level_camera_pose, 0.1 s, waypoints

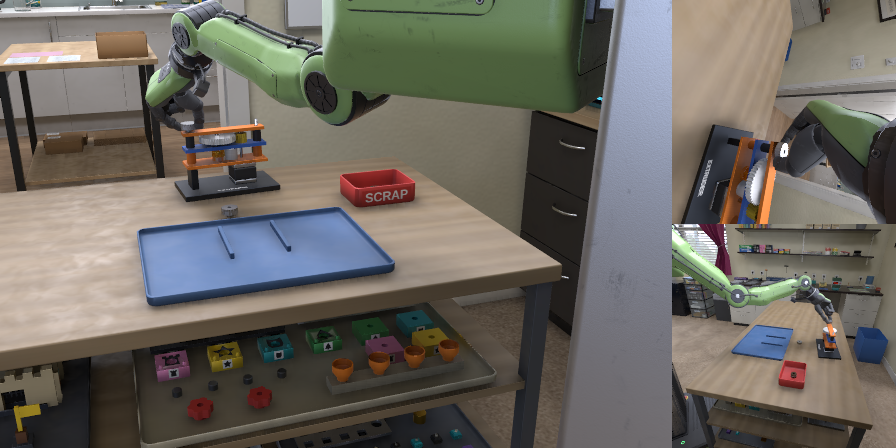R -254 259 1166, 22 75 62, -97 12 20, 10, tips 15 30 124, 15 66 125, 6 44 67, -10 40 59. Base. Camera 1245, 0 36 93, 100 1 0
R437565541522575562403512520010t500500500i500500500m500500500r500500500 B500500500

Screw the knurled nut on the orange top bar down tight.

R437565542528587541408512538000t501512497i502487496m500500498r500501498
